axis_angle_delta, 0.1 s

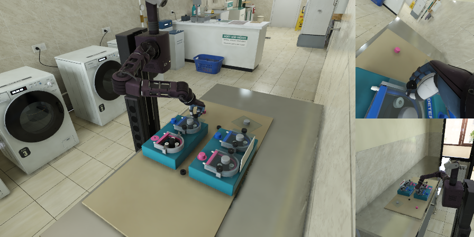R 416 -291 112, 0 0 -100, 50 87 0, 19, tips 14 22 105, 20 53 106, 5 53 106, -8 34 55, -18 33 50. Base. Camera 718 -1154 691, -36 76 -55, 92 40 -5

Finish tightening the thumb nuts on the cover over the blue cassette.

position: -0.1 -0.1 0.0; rotation: -0.03 0.00 -1.00 17.5; gripper: 0.2; thumb: 0.1 2.2 -0.7; index: -0.2 -1.1 -0.4; middle: 0.0 -0.8 -0.4; ring: 0.0 0.0 -0.3; little: 0.0 0.0 -0.2
base: 0.0 0.0 0.0
